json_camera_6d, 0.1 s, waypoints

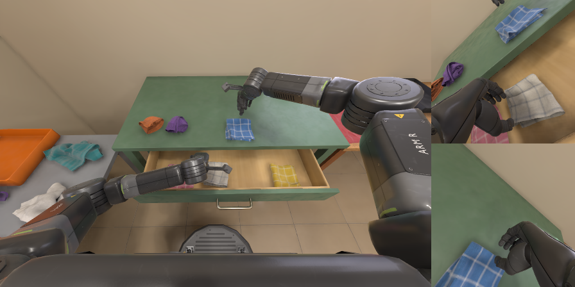R 120 -159 720, 0 64 76, -2 -76 64, 22, tips 15 29 124, 21 65 125, 4 65 125, -13 66 122, -28 68 109. L -48 118 667, 0 62 79, 0 79 -62, 46, tips 15 -16 124, 21 -78 126, 4 -77 125, -12 -78 122, -28 -80 109. Base. Head 0 52. Camera 1417, 0 -60 -80
{"right": {"position": [0.120, -0.159, 0.720], "rotation": [-1.000, 0.013, -0.012, -0.018, -0.765, 0.644], "gripper": 0.022, "thumb": [0.015, 0.029, 0.124], "index": [0.021, 0.065, 0.125], "middle": [0.004, 0.065, 0.125], "ring": [-0.013, 0.066, 0.122], "little": [-0.028, 0.068, 0.109]}, "left": {"position": [-0.048, 0.118, 0.667], "rotation": [1.000, 0.002, -0.005, -0.005, 0.787, -0.616], "gripper": 0.046, "thumb": [0.015, -0.016, 0.124], "index": [0.021, -0.078, 0.126], "middle": [0.004, -0.077, 0.125], "ring": [-0.012, -0.078, 0.122], "little": [-0.028, -0.080, 0.109]}, "base": [0.000, 0.000, 0.000], "head": [-0.001, 0.907]}

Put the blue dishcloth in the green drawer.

{"right": {"position": [0.121, -0.159, 0.720], "rotation": [-1.000, 0.018, -0.010, -0.020, -0.764, 0.645], "gripper": 0.021, "thumb": [0.015, 0.028, 0.124], "index": [0.021, 0.065, 0.125], "middle": [0.004, 0.065, 0.125], "ring": [-0.013, 0.066, 0.122], "little": [-0.028, 0.068, 0.109]}, "left": {"position": [-0.048, 0.117, 0.666], "rotation": [1.000, 0.003, -0.003, -0.004, 0.788, -0.616], "gripper": 0.047, "thumb": [0.015, -0.017, 0.124], "index": [0.021, -0.077, 0.126], "middle": [0.004, -0.077, 0.125], "ring": [-0.012, -0.078, 0.122], "little": [-0.028, -0.080, 0.109]}, "base": [0.000, 0.000, 0.000], "head": [-0.004, 0.906]}
